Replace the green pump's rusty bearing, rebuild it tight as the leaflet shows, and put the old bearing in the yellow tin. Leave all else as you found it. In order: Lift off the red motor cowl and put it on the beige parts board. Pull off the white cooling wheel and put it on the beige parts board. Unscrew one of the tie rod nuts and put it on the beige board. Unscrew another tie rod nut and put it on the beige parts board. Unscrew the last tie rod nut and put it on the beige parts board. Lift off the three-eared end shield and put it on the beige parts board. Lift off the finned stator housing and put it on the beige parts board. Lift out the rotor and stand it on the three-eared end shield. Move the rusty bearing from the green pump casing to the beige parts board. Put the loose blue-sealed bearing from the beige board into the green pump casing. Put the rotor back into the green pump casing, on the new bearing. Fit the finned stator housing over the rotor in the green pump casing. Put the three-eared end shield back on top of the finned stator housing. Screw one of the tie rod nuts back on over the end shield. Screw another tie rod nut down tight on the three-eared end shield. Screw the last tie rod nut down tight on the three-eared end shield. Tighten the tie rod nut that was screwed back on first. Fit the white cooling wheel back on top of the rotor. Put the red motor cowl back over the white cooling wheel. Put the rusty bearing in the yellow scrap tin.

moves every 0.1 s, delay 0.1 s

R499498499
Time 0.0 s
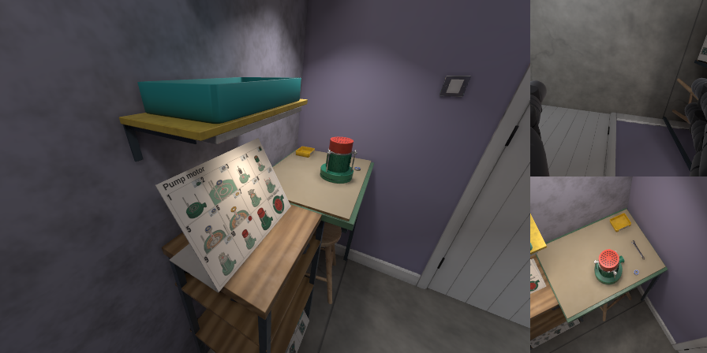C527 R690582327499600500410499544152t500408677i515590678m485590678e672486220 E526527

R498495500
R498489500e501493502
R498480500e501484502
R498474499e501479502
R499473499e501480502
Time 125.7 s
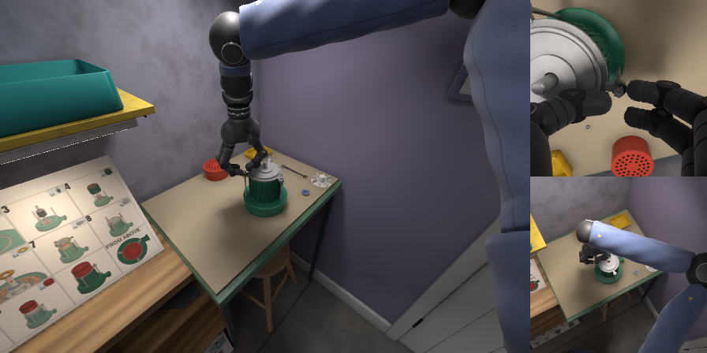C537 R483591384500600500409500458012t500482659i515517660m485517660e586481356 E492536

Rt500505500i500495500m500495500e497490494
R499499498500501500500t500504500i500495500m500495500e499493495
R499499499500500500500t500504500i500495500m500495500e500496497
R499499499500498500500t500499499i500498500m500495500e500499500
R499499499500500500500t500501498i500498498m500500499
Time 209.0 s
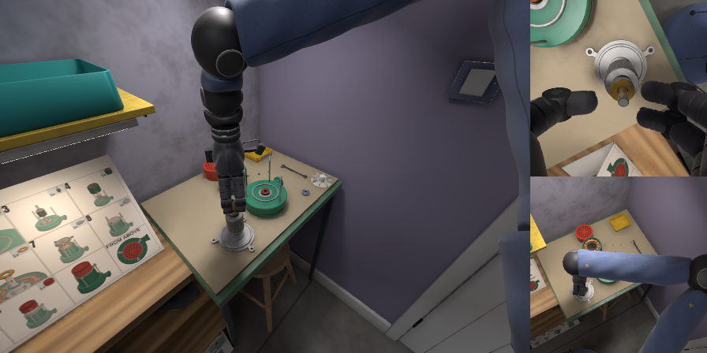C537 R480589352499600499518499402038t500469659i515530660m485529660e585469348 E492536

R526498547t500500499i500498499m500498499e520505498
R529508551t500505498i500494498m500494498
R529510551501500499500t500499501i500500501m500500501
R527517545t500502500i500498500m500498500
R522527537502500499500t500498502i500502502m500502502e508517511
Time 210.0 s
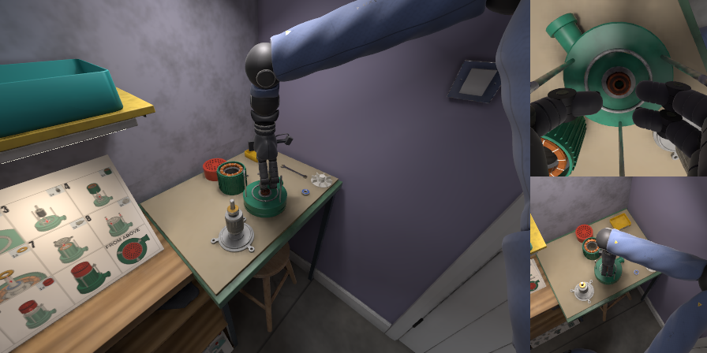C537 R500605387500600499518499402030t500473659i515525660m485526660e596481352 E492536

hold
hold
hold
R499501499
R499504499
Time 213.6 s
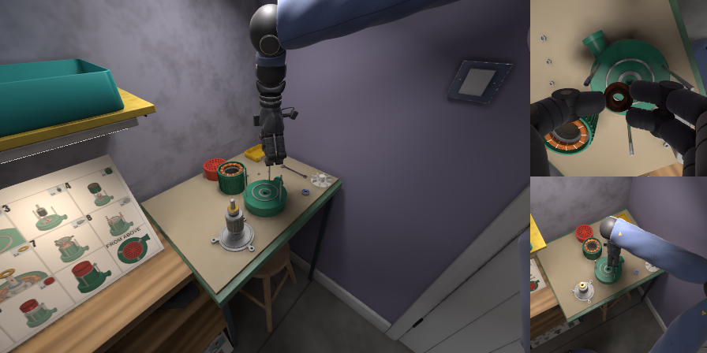C536 R506586397500600500527500404021t500476659i515520660m485518660e598472346 E492536

R530505554501495500500e497508507
R528510549501495500500e496511510
R520529534501495499500
R510549518502495499500
R504561507502496499500
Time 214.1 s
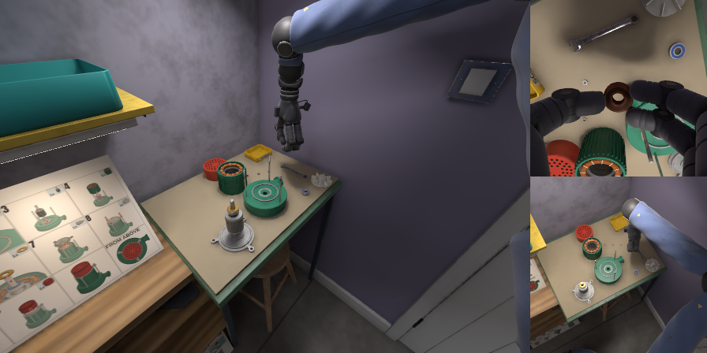C537 R520593423500600498536499407021t500476659i515520660m485518660e597478350 E492536

R501560501501496500500
R499551498501496500500e507538519
R498538497501497500500e513541517
R499524497e512535513
R499514498e507523508
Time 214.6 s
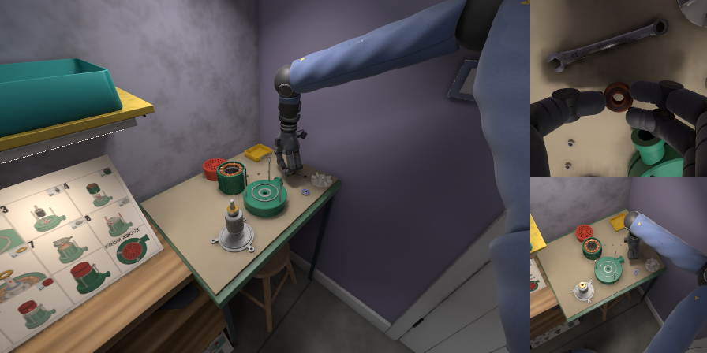C537 R521621425500600499543499410021t500476659i515520660m485518660e600496360 E492536

R499506499501500500500e503513505
R499503499
R499502499
R499502499
hold
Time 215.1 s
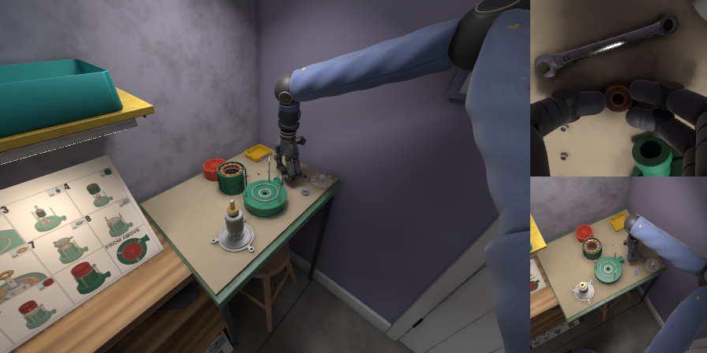C537 R521626425500600500543500410021t500476659i515520660m485519660e602502362 E492536

R500501499
hold
hold
R499499499
hold
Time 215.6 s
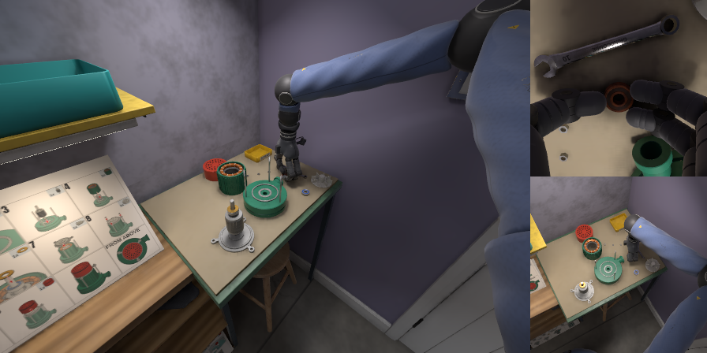C537 R521626425500600500543500410021t500476658i515520661m485519660e602503362 E492536

hold
hold
R499498499
Ri500492496m500495498
hold
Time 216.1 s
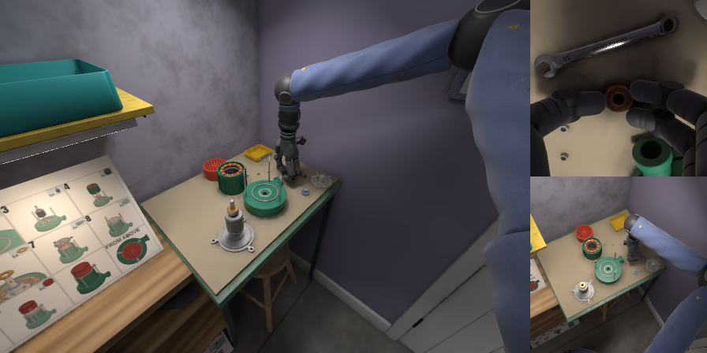C537 R521626425500600500543500410021t500476659i515520661m485519660e602502362 E492536

hold
Rt500505498i500494497m500496499
R500500499t500502499i500498499m500499499
R500501499t500499500i500501500m500501500
Rt500497500i500503500m500503500
Rt500496500i500504500m500504500
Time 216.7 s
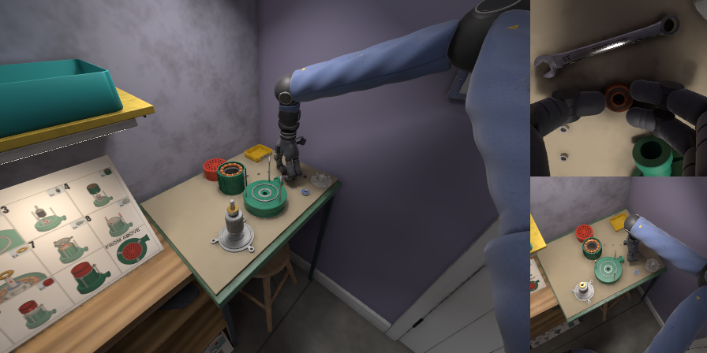C537 R521626425500600500543500410021t500476658i515520660m485519660e602503362 E492536

Rt500495500i500506500m500506500
Rt500497500m500505500
Rt500499500
Rt500501500
hold
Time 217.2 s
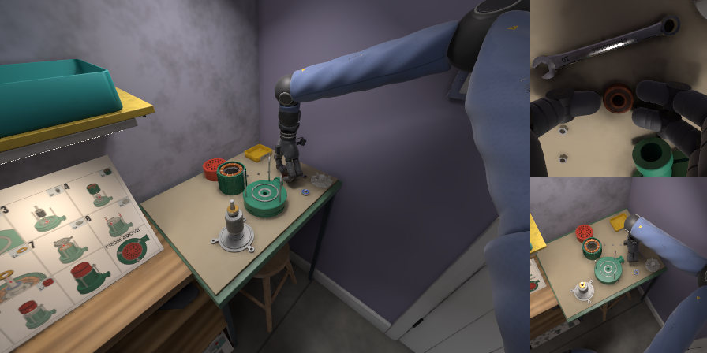C537 R521627425500600500543500410032t500471658i515527661m485526661e602503362 E492536

Ri500500499
R499498499500498500500
hold
R499497499500500500500m500500499
R499495499
R499491499
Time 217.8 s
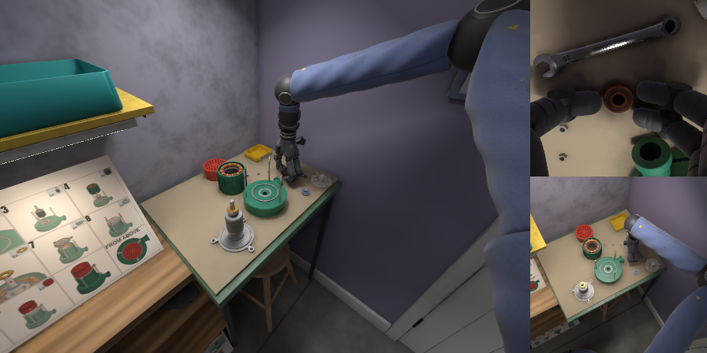C537 R521626425500600500544500410031t500472658i515526660m485526660e602503362 E492536

R501487496
R508484484500503500500
R516483472500508500500
R523486461500511500500e535495482
R526491455500512500500e539497479
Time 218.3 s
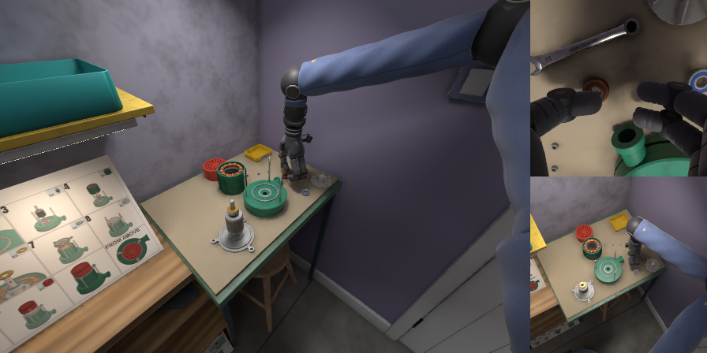C537 R526620417500600500537501407031t500472658i515526660m485526660e609500358 E492536

R525495455499511500500
R522498460499510499500
R515503473499508499500
R507506484499506500500
R502505494
